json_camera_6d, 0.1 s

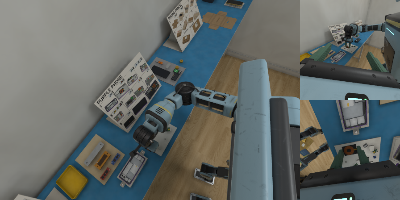R -6 256 818, 10 50 86, -85 -40 33, 41. L -25 491 385, 4 -78 62, 100 7 3, 110. Base. Camera 1760, -10 -49 -87
{"right": {"position": [-0.006, 0.256, 0.818], "rotation": [-0.513, 0.769, -0.382, -0.852, -0.404, 0.333], "gripper": 0.041}, "left": {"position": [-0.025, 0.491, 0.385], "rotation": [0.063, -0.619, -0.783, 0.997, 0.068, 0.026], "gripper": 0.110}, "base": [0.000, 0.000, 0.000]}

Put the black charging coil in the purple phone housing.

{"right": {"position": [-0.014, 0.266, 0.813], "rotation": [-0.647, 0.691, -0.323, -0.756, -0.526, 0.391], "gripper": 0.039}, "left": {"position": [-0.025, 0.491, 0.385], "rotation": [0.063, -0.619, -0.783, 0.997, 0.068, 0.026], "gripper": 0.110}, "base": [0.000, 0.000, 0.000]}
